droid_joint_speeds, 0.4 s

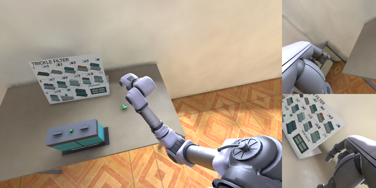R joints 14 2 112 -4 -75 3, 568 -297 974, 25 -7 -97, 96 -6 25, 33, tips 15 14 124, 23 80 126, 5 44 74, -11 40 66, -27 38 59. L joints 9 26 129 0 -86 23, 502 408 1070, 29 21 -93, -91 -25 -34, 96, tips 15 12 123, 26 -105 124, 5 -106 125, -16 -106 122, -40 -102 103. Torso joints 477. Base. Head -46 57. Camera 208 -50 1577, 38 -39 -84, -72 -70 0

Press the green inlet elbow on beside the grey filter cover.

[-0.27, 0.04, -0.02, 0.32, 0.56, -0.72, 0.70, -0.001, -0.004, 0.001, -0.003, -0.008, 0.000, 0.000, 0.000, 0.001, 0.000, 0.000, 0.002, 0.000, 0.000, 0.003, 0.00, 0.00, 0.00, 0.00, 0.00, 0.00, 0.00, 0.000, 0.000, 0.000, 0.000, 0.000, 0.000, 0.000, 0.000, 0.000, 0.000, 0.000, 0.000, 0.000, 0.000, 0.000, 0.000, 0.000, 0.000, 0.000, 0.00, 0.00]
